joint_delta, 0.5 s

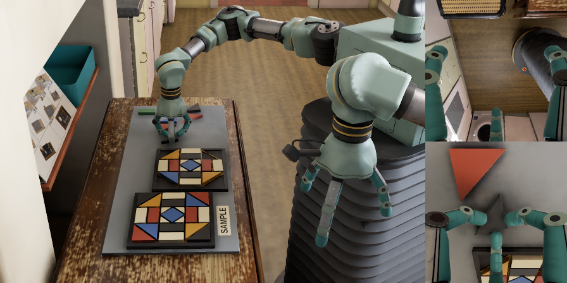R joints 69 80 -86 101 -123 90 54, 391 -503 768, 0 0 -100, -51 86 0, 28, tips 0 -23 132, 19 11 132, -18 11 132. L joints 113 49 -90 101 -119 131 -84, 466 275 1052, 0 0 -100, 0 -100 0, 142, tips 0 82 147, 71 -41 147, -71 -41 147. Torso joints 287. Base. Camera 1002 745 1600, -44 -73 -52, -86 51 1

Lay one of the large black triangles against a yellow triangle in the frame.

R529501501534488541525485t500503499i497499499m502499498 L499501500501500499501500 T501 B500500500
